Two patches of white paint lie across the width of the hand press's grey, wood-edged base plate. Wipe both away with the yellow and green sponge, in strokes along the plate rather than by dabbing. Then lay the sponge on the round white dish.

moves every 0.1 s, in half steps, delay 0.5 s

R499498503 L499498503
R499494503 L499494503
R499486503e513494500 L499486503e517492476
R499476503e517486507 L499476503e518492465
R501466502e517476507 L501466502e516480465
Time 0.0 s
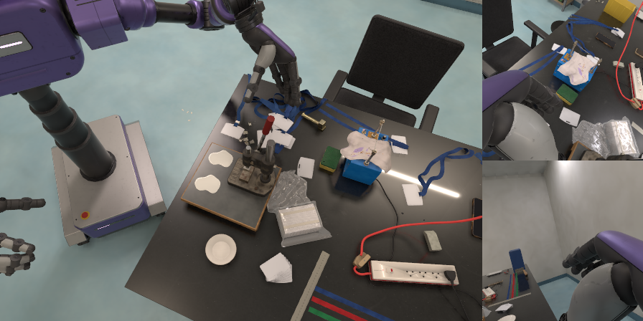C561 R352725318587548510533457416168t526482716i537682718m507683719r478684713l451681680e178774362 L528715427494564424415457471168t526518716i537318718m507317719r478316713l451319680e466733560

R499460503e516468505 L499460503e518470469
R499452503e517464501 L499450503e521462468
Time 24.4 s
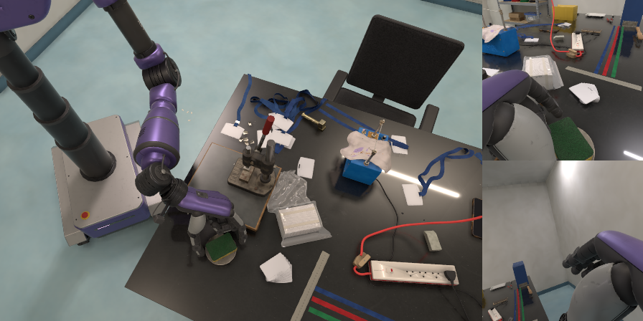C561 R352670318587548510533457416168t526481716i537682718m507683719r478684713l451681680e187727375 L485779319516583447404500471081t526492717i526344719m511424630r483430616l463432605e424731471

L494432521e516492484
L491420530e514492491
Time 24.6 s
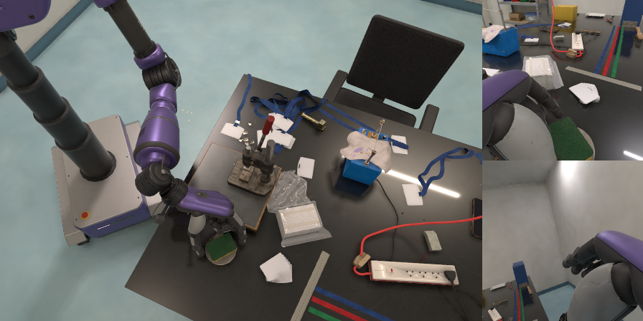C561 R352669318587548510533457416168t526481716i537682718m507683719r478684713l451681680e187727375 L485779319516583447404500471081t526492717i526345720m511424630r483430616l463432605e424731471

L489416543e513494500
L485420553e513496507
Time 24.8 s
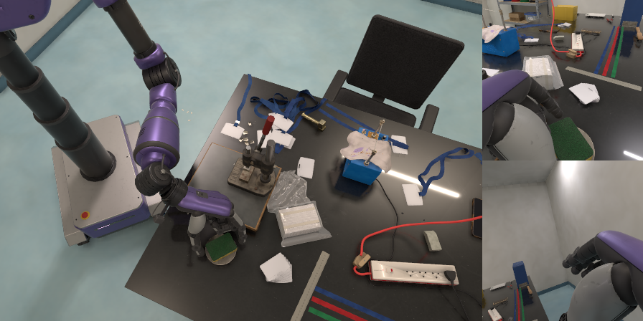C561 R352670318587548510533457416168t526481716i537682718m507683719r478684713l451681680e187727375 L485779319516583446404500471081t526492717i526345720m511424630r483430616l463432605e424732471

L485436547e509498503
L490456535e506496494
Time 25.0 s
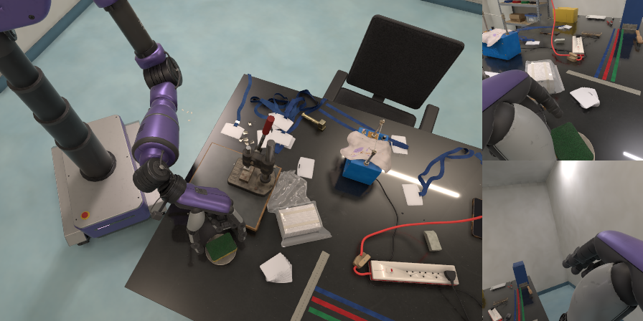C561 R352670318587548510533457416168t526481716i537682718m507683719r478684713l451681680e187727375 L484772320516583446404500471081t526492717i526345720m511424630r483430616l463432605e425731472

L495478518e505496484
Le503496476
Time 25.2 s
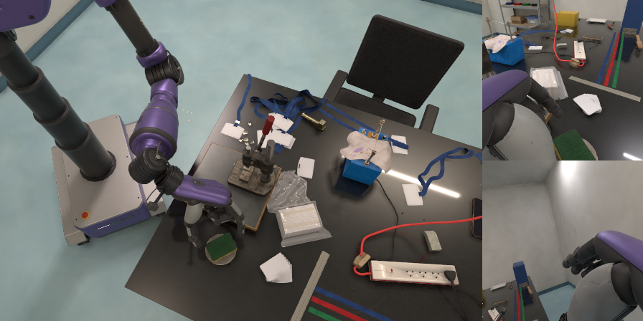C561 R352669318587548510533457416168t526481716i537682718m507683719r478684713l451681680e187727375 L483763324516583446404500471081t526492717i526345720m511424630r483430616l463432605e426731474

hold
hold
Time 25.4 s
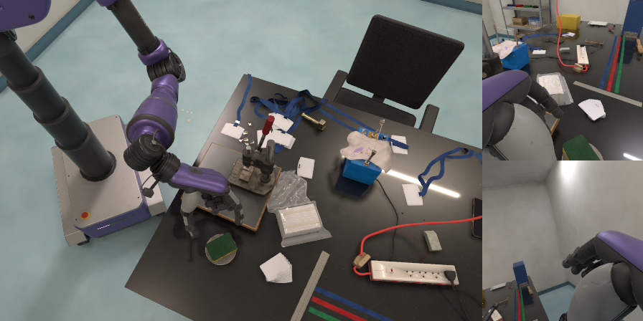C561 R352670318587548510533457416168t526481716i537682718m507683719r478684713l451681680e187727375 L481755330516583446404500471081t526492717i526345720m511424630r483430616l463432605e428731477

hold
hold
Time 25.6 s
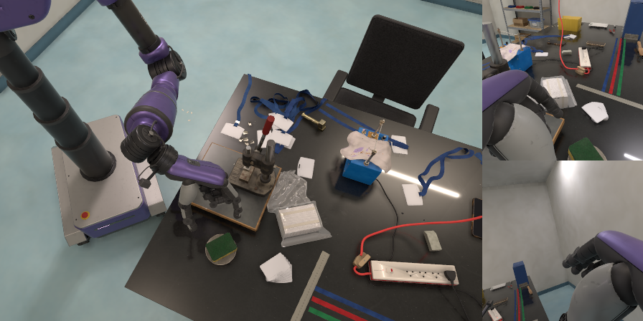C561 R352669318587548510533457416168t526481716i537682718m507683719r478684713l451681680e187727375 L480751333516583446404500471081t526492717i526345720m511424630r483430616l463432605e428731479

hold
hold
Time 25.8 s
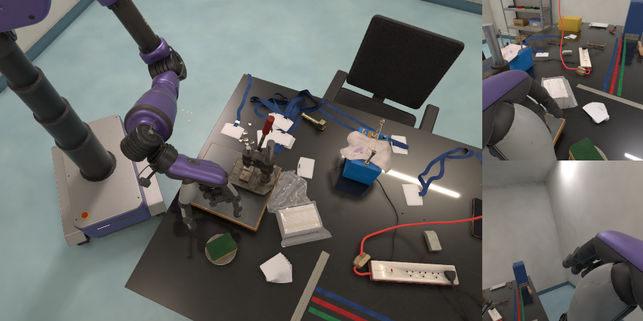C561 R352670318587548510533457416168t526481716i537682718m507683719r478684713l451681680e187727375 L480751333516583446404500471081t526492717i526345720m511424630r483430616l463432605e429731480

hold
hold
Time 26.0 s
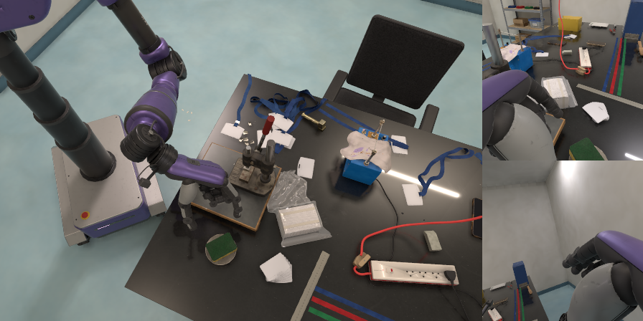C561 R352669318587548510533457416168t526481716i537682718m507683719r478684713l451681680e188727375 L480751333516583447404500471081t526492717i526345720m511424630r483430616l463432605e429731479

hold
hold
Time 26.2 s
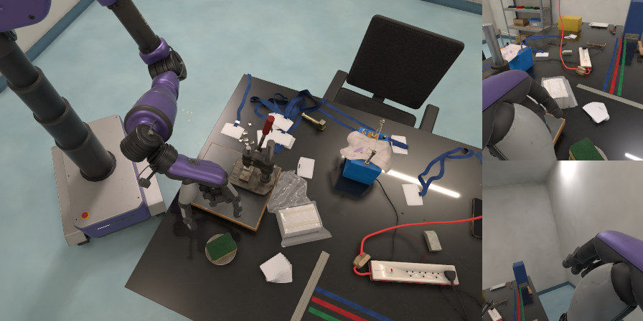C561 R352669318587548510533457416168t526481716i537682718m507683719r478684713l451681680e188727375 L480751333516583447404500471081t526492717i526345720m511424630r483430616l463432605e429731479

hold
hold
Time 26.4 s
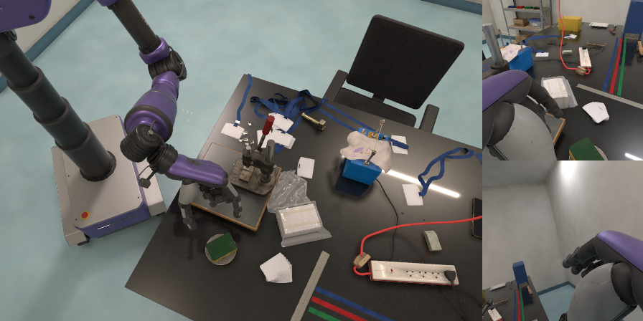C561 R352669318587548510533457416168t526481716i537682718m507683719r478684713l451681680e188727375 L480751333516583447404500471081t526492717i526345720m511424630r483430616l463432605e429731479

hold
hold
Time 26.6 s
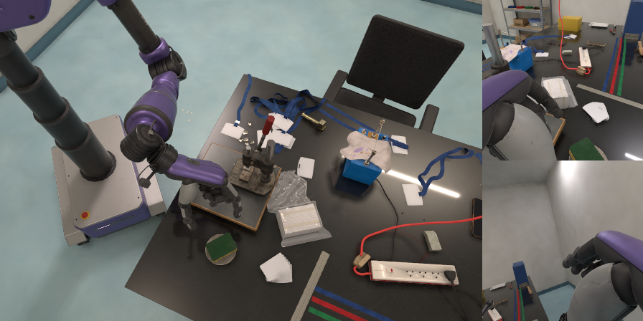C561 R352669318587548510533457416168t526481716i537682718m507683719r478684713l451681680e188727375 L480751333516583447404500471081t526492717i526345720m511424630r483430616l463432605e429731479

hold
hold
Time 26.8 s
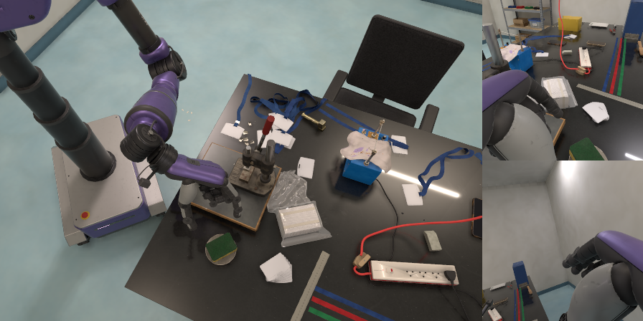C561 R352670318587548510533457416168t526481716i537682718m507683719r478684713l451681680e188727375 L480751333516583447404500471081t526492717i526345720m511424630r483430616l463432605e429731479

hold
hold
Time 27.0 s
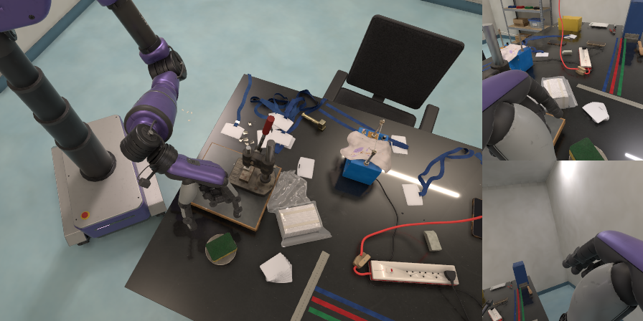C561 R352669318587548510533457416168t526481716i537682718m507683719r478684713l451681680e188727375 L480751333516583447404500471081t526492717i526345720m511424630r483430616l463432605e429731479

done
